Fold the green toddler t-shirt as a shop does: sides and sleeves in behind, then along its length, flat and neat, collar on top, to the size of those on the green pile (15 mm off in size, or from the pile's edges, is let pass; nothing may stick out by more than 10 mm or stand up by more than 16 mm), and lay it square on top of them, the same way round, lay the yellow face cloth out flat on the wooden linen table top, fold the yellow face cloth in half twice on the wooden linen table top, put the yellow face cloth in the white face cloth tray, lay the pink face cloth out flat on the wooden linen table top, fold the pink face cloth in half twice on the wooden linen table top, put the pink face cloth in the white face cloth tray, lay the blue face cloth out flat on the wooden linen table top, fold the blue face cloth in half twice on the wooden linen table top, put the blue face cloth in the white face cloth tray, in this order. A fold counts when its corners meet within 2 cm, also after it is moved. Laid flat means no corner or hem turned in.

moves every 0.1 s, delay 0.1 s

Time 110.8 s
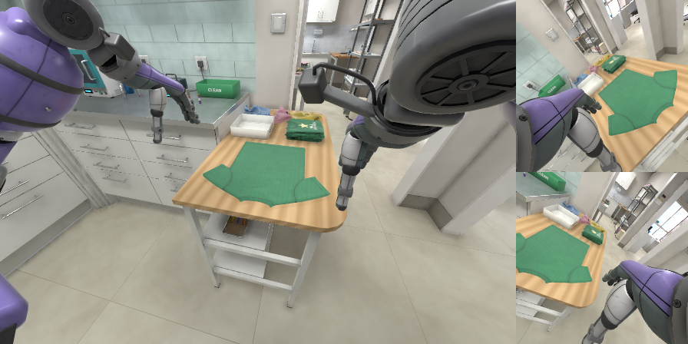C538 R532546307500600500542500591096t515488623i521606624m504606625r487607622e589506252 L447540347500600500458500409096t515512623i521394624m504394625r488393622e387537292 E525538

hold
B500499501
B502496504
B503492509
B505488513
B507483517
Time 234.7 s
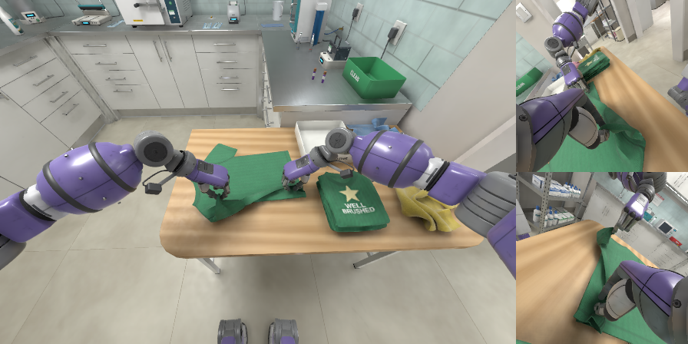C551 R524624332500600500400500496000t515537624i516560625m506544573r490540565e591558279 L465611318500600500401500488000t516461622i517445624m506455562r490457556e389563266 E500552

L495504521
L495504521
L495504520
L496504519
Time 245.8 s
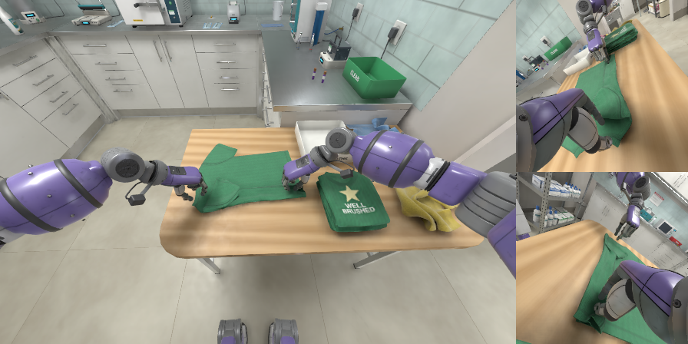C551 R524624332500600500400500496000t515537624i516560625m506544573r490540565e591558279 L444620322500600499413500450012t515472624i515434625m506457574r490460566e380559254 E500552

Lt500495499i500504499m500500499r500500499
Lt500499500i500501500m499500500r499500500
Lt500498500i500502500m499500500r499500500
Lt500495499i500505499m500500498r500500498
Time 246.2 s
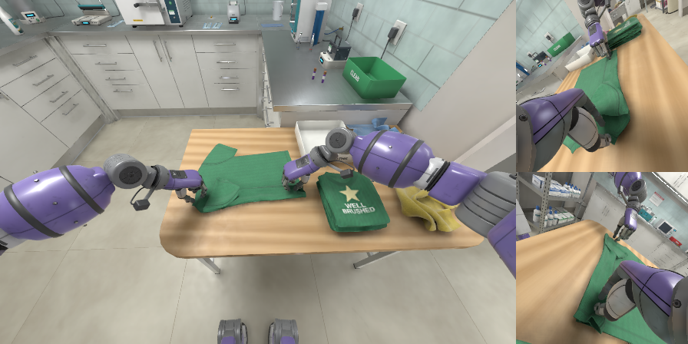C551 R524624332500600500400500496000t515537624i516560625m506544573r490540565e591558279 L444622322500600500415500447007t515468624i515437625m506457574r490460566e380560253 E500552

Lt499500500i499500500m501500500r501500500
L500501500t500496499i500503499m501500500r501500500
L500502500t500503501i500498501m500500502r500500501
L500502500r500500501
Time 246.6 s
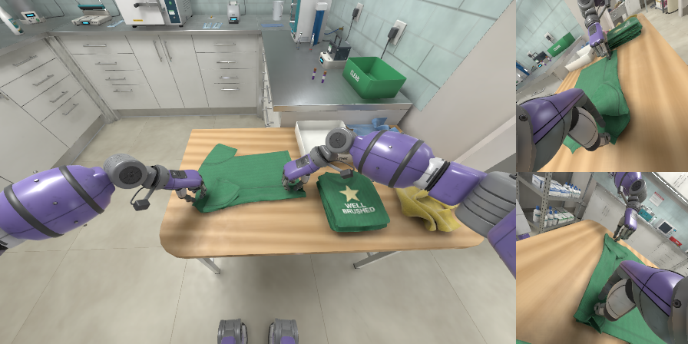C551 R524624332500600500400500496000t515537624i516560625m506544573r490540565e591558279 L444622322500600500415500447003t515466624i516439624m507457573r490460565e380560253 E500552

L500502500
hold
L500502500
hold
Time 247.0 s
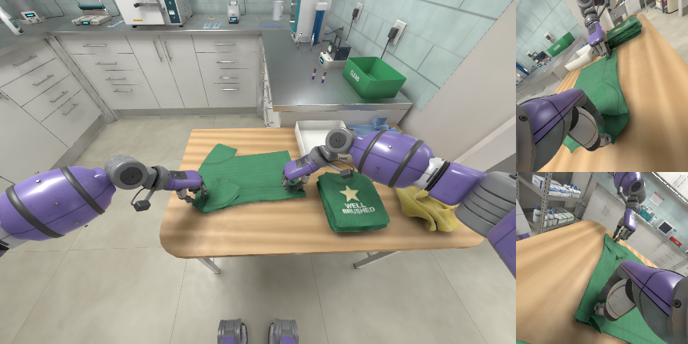C551 R524624332500600500400500496000t515537624i516560625m506544573r490540565e591558279 L444623322500600500415500447007t515468624i516438626m506457575r490460566e380560253 E500552

L500502500
hold
L498502500
L497501500
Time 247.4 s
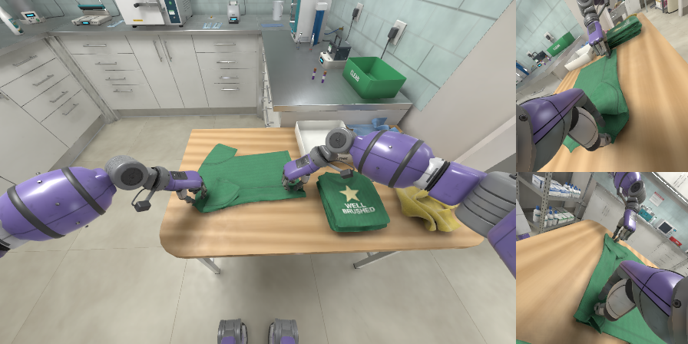C551 R524624332500600500400500496000t515537624i516560625m506544573r490540565e591558279 L444624322500600500415500447007t515468624i516438626m506457575r490460566e380560253 E500552

L495501500
L495502500
L495502500i499500500
L495501499
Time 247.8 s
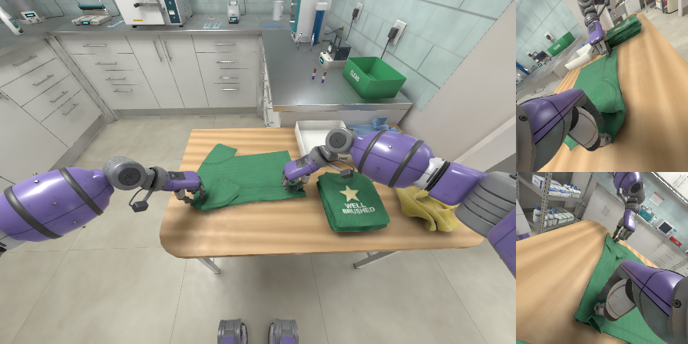C551 R524624332500600500400500496000t515537624i516560625m506544573r490540565e591558279 L442624322501600500415501447007t515468624i516437626m506457575r490460566e380560252 E500552

L494501499
L495502499
L495502500
L495501500
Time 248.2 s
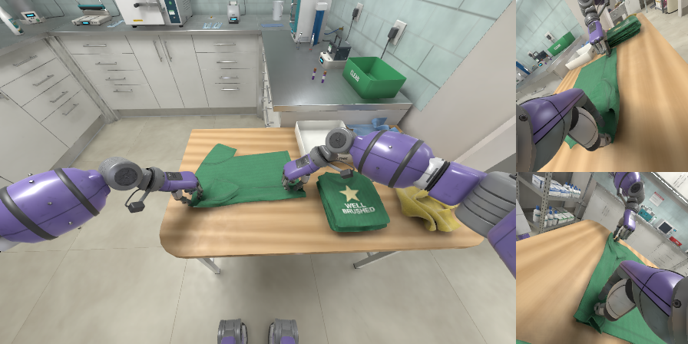C551 R524624332500600500400500496000t515537624i516560625m506544573r490540565e591558279 L440624322501600500415501447007t515469624i515437626m506457575r490460566e379559251 E500552

Li500502499
hold
hold
hold
L500494500t500501500i500501500
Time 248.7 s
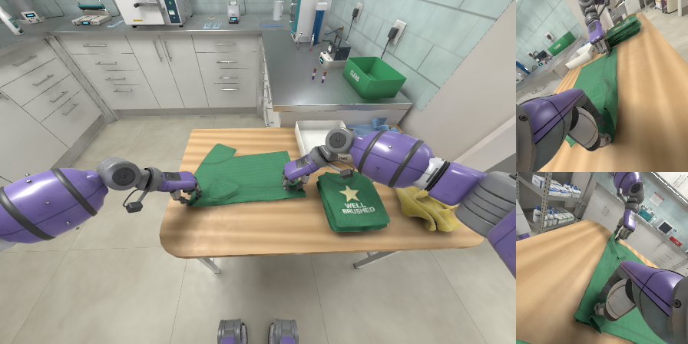C551 R524624332500600500400500496000t515537624i516560625m506544573r490540565e591558279 L439624322500600500415501447007t515469624i515438625m506457575r490460566e379558251 E500552

L500488500t500502500i500499500
L500485501500502500500
L501485501499504500500t500502500i500497500
L502485505500507500500
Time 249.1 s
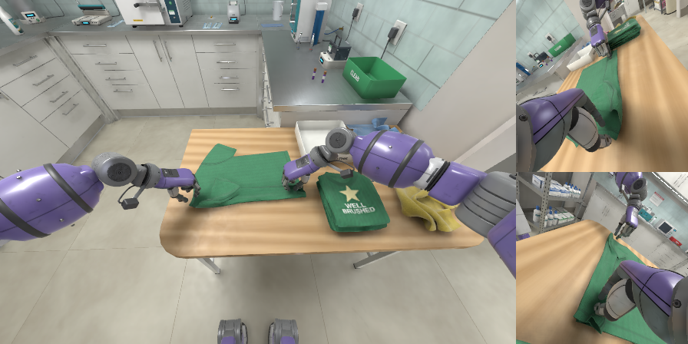C551 R524624332500600500400500496000t515537624i516560625m506544573r490540565e591558279 L439620322500600500414500449009t515470624i515437625m506457575r490460566e378557251 E500552

L504486508500509500500t500502500i499497500
L507488512500510500500t500502500
L509488515499510500500t500503500i499497500
L511490519500510500500i500498500
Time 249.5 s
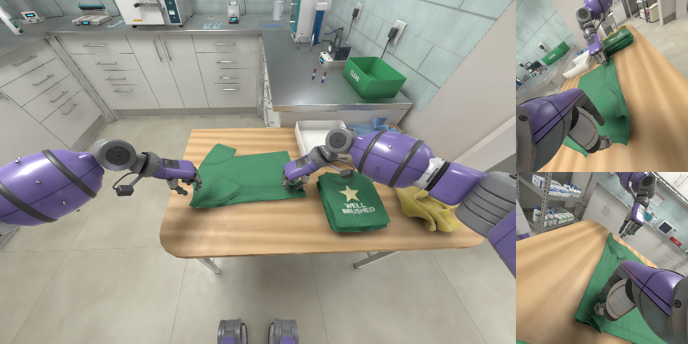C551 R524624332500600500400500496000t515537624i516560625m506544573r490540565e591558279 L441614325500600500408500460012t515472624i515434625m506457575r490460566e380557255 E500552

L513492521500510500500t500502500i500497500
L514494522500509500500
L513496522500508501500t500502500
L512498521500507501500
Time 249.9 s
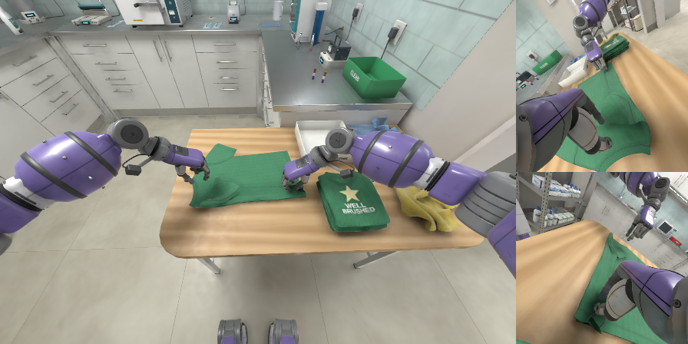C551 R524624332500600500400500496000t515537624i516560625m506544573r490540565e591558279 L447611335500600499404500474016t515475624i515431625m506457575r490460566e388561267 E500552

L511499518500506500500
L506500510500503500500
L502500503
hold
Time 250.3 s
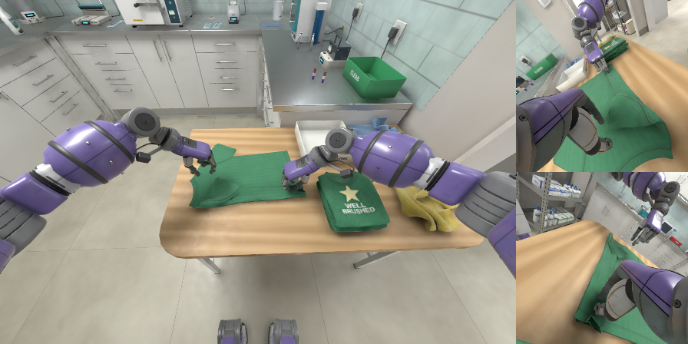C551 R524624332500600500400500496000t515537624i516560625m506544573r490540565e591558279 L450610339500600499402500479017t515476624i515431625m506457575r490460566e393562272 E500552

hold
R500495500t500498501 L503500504t500498500
R500489500t500497501i500502501m500500501 L505500508500498500500i500499500
R500485501t500494501i500503501r500500501 L508500511t501494499i501504500m500500499r500500499
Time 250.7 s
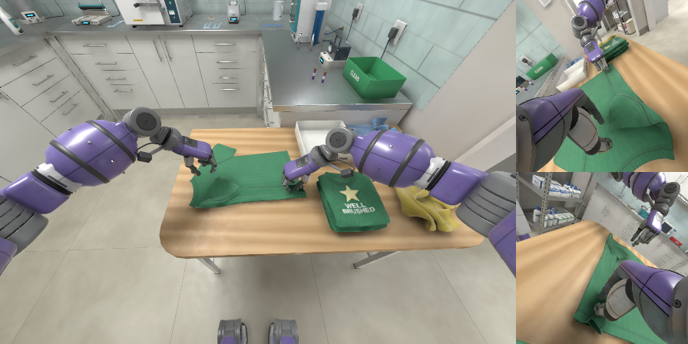C551 R524623332500600500400500496002t515535624i516560625m506544573r490540565e591558279 L451610340500600499402500479017t515475624i515431625m506457575r490460566e393562273 E500552

R500486500m500500501 L508500512500497500500t500499500i500501500r499500500
R498489500t500493500i499505500 L510501513500497500500t500497499i500502499r500500499
R495493500t500499500i499501500 L511501513501496500500t500501500i499500500r500500501
R489495500500499500500t500495500i499505500 L512501514501496500500t500497500i500503500r501500500
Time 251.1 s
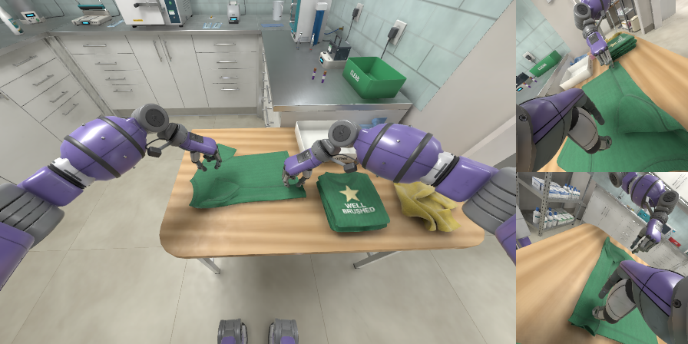C551 R524618332500600500400500496010t515529625i515564626m506544574r490540566e592556279 L454611345500600499403500474012t515472624i515433625m506457574r490460565e397562277 E500552

R484496500t500499500i500501500 L512501513500496500500t500501501i500499501m500500501r500500501
R477496500t500494500i500506500 L512502513500496500500t500499500i500501500
R472497500500499500500t500499500i500501500 L512503512501496500500t500495499i500505499m500500498r500500498
R468498499t500494500i500506500 L512503512501496500500t500498500i500501500m499500500r500500499
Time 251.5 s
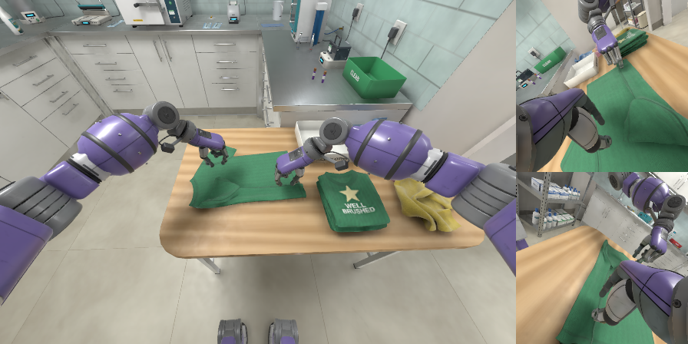C551 R515616332500600500400500495016t515525625i515569626m506544574r490540566e587556283 L460611351500600500405500468010t515470624i515435625m506457574r490460566e403563281 E500552

R467498499t500499500i500501500e483500513 L512503510500496500500t500495499i500504499m500500499r500500499
R467498500501499501500t500494500i500506500 L512503509500495500500t500502500i500499500m500500501r500500501
R469499500t500499500i500501500 L512504508501496500500t500497499i500504499m500500499r500500499
R473501499500499500500t500495500i499506500 L511506506501496500500t500503501i500499501m500500501r500500501e507499504
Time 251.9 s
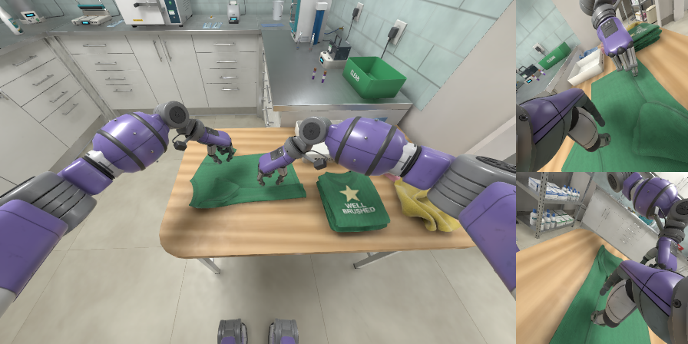C551 R503615332500600500400500494022t515521625i515572626m506544574r490540566e582556287 L464612355500600500407500463007t515468624i516436625m506457573r490460565e407564283 E500552

R476501499t500499500i499501500 L510509505500496500500t500499500i500500501e507500504
R478504499500499500500t500496500i499504500 L509511505500496500500t501495499i501504499m500500498r500500498
R481508499t500499500i500500499 L509513504500497500500t500500501i500501500m500500501r500500501
R483510499t500497500i500503500 L509513503500497500500t500497500i500504499m500500499r500500499
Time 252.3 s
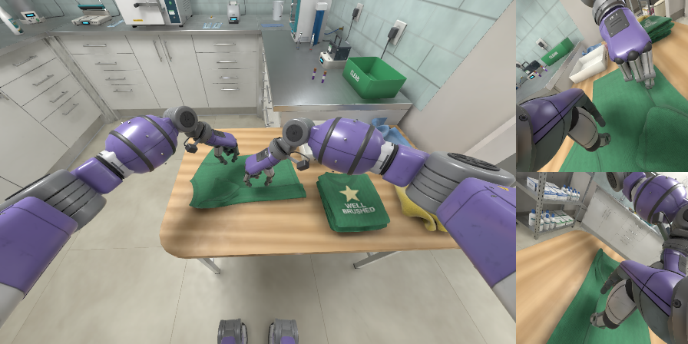C551 R493616331500600500400500493026t515518625i515576626m506544574r490540566e575558290 L468616357500600500409500458003t516466623i516439625m506457573r490460564e410564285 E500552

R486510499t500499500i500501500 L507513502t499503501i499498501m500500502r500500502
R487510498500499500500t500498500i500502500 L506512501500498500500t500502500r500500501
R489508499i500501500 L504509500501498500500
R494505499 L502506500
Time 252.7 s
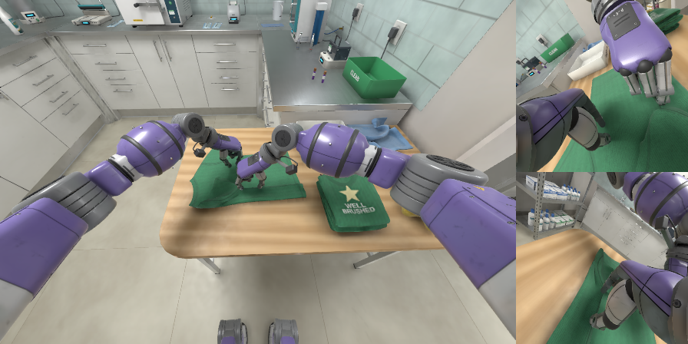C551 R487620331500600500400500492029t515516625i515577625m506544574r490540566e569560292 L471621358500600500410500455006t515468624i515438625m506457574r490460566e413566285 E500552

hold
hold
hold
hold
L500500500
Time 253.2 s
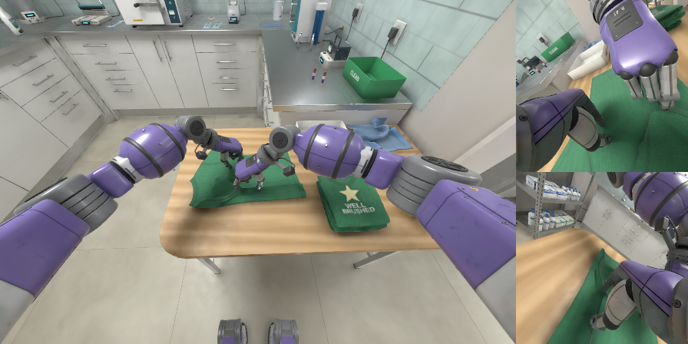C551 R487621331500600500400500492030t515516625i515578626m506544574r490540566e568561292 L471622358500600500411500455007t515468624i515437625m506457574r490460566e413567285 E500552

L500501500
L500502500
L500503500
L500503500
L501503500
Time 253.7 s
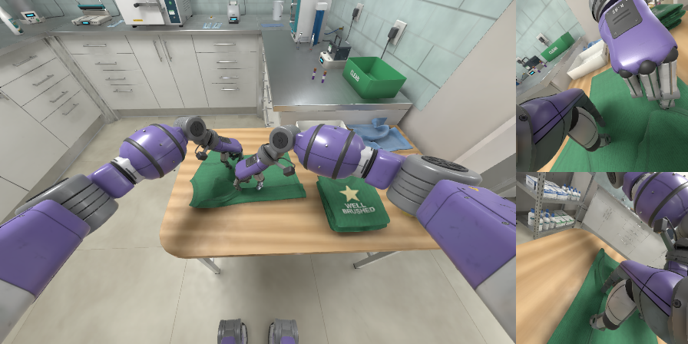C551 R487621331500600500400500492030t515516625i515578626m506544574r490540566e568561292 L471623358500600500411500455007t515468624i515437625m506457574r490460566e414568285 E500552

L501503500
L500503500
L499503500
L500504500
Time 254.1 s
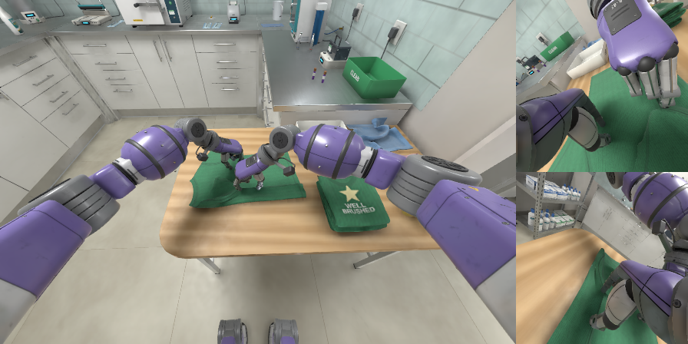C551 R487621331500600500400500492030t515516625i515578626m506544574r490540566e568561292 L471624358500600500411500455006t515468624i515437625m506457574r490460566e414568285 E500552

hold
hold
L499503499
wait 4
R500501500
hold
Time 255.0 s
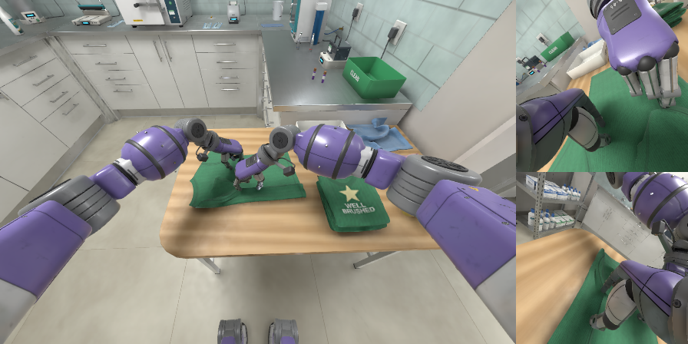C551 R487621331500600500400500492030t515516625i515578626m506544574r490540566e568561292 L472624358500600501411501455006t515469624i515438625m506457574r490460566e414568285 E500552

Lt500500501
R500501501
hold
Lt500501500
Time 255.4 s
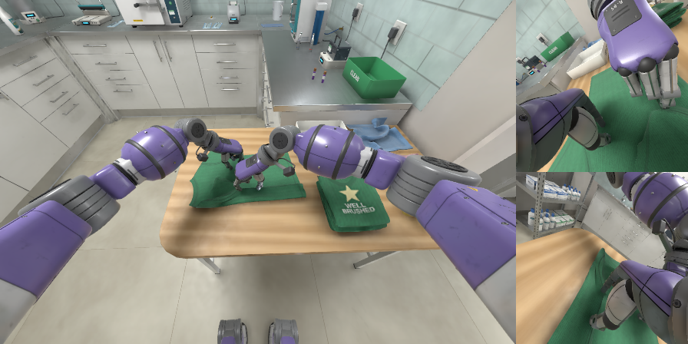C551 R487622331500600500400500492030t515516625i515578626m506544574r490540566e568561292 L472624358500600501411500455006t515468625i515438625m506457574r490460566e414568285 E500552

R500501500
hold
R500502500
R500501498
R500501496
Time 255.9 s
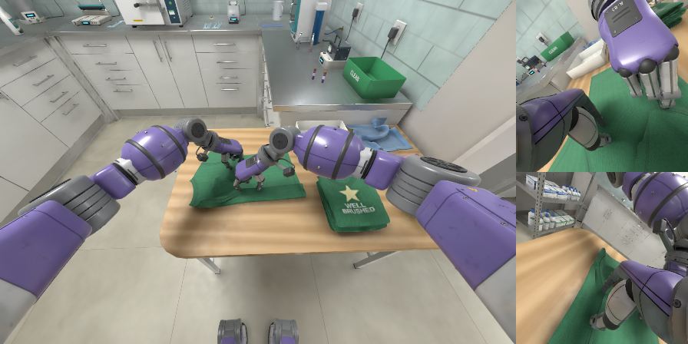C551 R487622331500600500400500492030t515516625i515578626m506544574r490540566e568562292 L472624358500600501411500455006t515468625i515438625m506457574r490460566e414568285 E500552

R500501495
R501501495
R500501495
R500501495 Lt500502500
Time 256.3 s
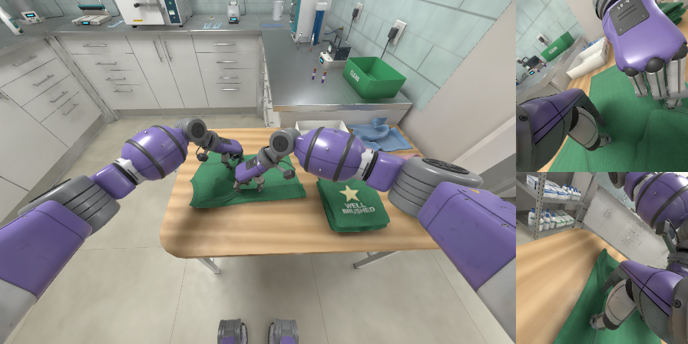C551 R487622329500600500400500492030t515516625i515578626m506544574r490540566e569562291 L472624358500600501411500455006t515468625i515438625m506457574r490460566e414568285 E500552

R500502495
R501501495
R501501495
R501501495 Li499499501
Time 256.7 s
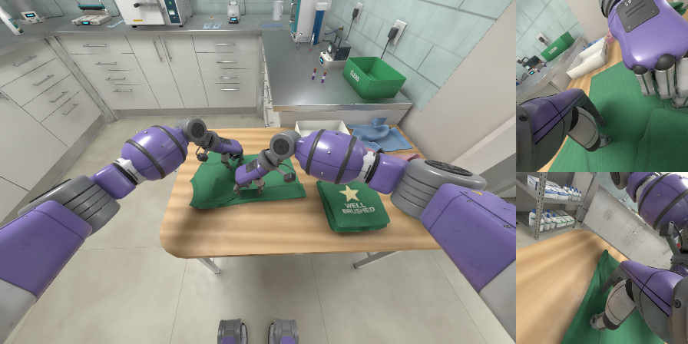C551 R487623327500600500400500492030t515516625i515578626m506544574r490540566e570562290 L472624358500600501411501455007t515469624i515438625m506457574r490460566e414568285 E500552

R500501495 Lt500501500
R500501495
hold
hold
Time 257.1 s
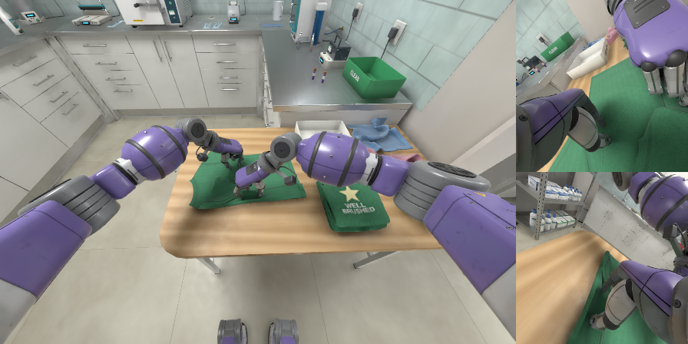C551 R487623325500600500400500492030t515516625i515578626m506544574r490540566e571563290 L472624358500600501411501455007t515469624i515438626m506457574r490460566e414568285 E500552

Li499498500
hold
Lt500500501
Li499498500
R500501500
R500502500 Lt500500499
Li499498500
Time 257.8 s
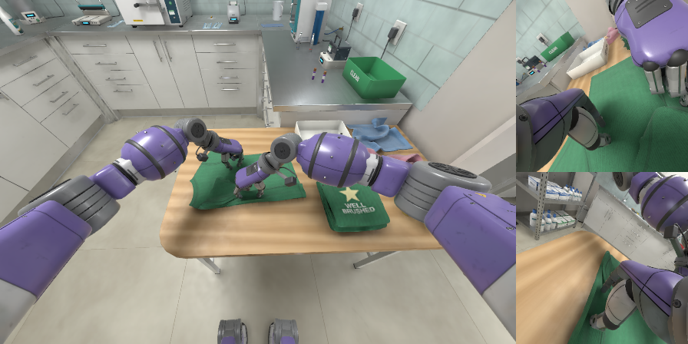C551 R487623324500600500400500492030t515516625i515578626m506544574r490540566e572563290 L472624358500600501411501455006t515469625i515438625m506457575r490460566e414568285 E500552

hold
R500502500
Li500499500
Lt501496499i501505499m500500498r500500499
Rt501499499 Lt501492498i501508498m500500497r500500497
